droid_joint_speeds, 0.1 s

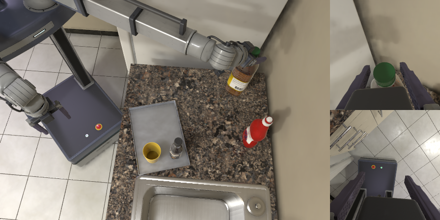R joints -14 10 10 0 -90 14, 458 -68 1059, 0 0 -100, 0 -100 0, 80. L joints 21 167 152 -53 -69 74, 739 622 1162, 7 82 -57, 100 -9 -1, 60. Torso joints 808. Camera 935 28 1882, -30 26 -92, 65 76 0

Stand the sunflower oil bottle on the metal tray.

[0.00, 0.000, 0.000, 0.00, 0.00, 0.00, 0.00, -0.01, 0.000, 0.000, -0.02, 0.00, 0.01, 0.76, 0.000]
